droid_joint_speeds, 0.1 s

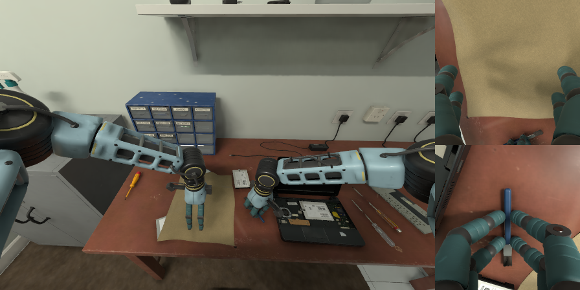R joints 101 36 -125 107 91 -60 -52, 433 -145 15, 0 0 -100, -50 86 0, 3, tips 19 -10 131, 19 10 131, -19 10 131, -19 -10 131. L joints 116 21 -130 109 -73 56 72, 412 72 72, 0 0 -100, 100 -5 0, 112, tips 19 66 131, 19 -66 131, -19 -66 131, -19 66 131. Torso joints 617. Base. Camera 139 1 581, 77 1 -63, 2 -100 0

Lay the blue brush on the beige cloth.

[0.09, 0.05, 0.04, 0.07, 0.06, -0.08, -0.02, 1.00, 0.000, 0.000, 0.000, 0.000, 0.000, 0.000, 0.000, 0.000, 0.000, 0.000, 0.000, 0.000, 0.00, 0.00, 0.00, 0.00, 0.00, 0.00, 0.00, 0.00, 0.000, 0.000, 0.000, 0.000, 0.000, 0.000, 0.000, 0.000, 0.000, 0.000, 0.000, 0.000, 0.000, 0.000, 0.000, 0.00]
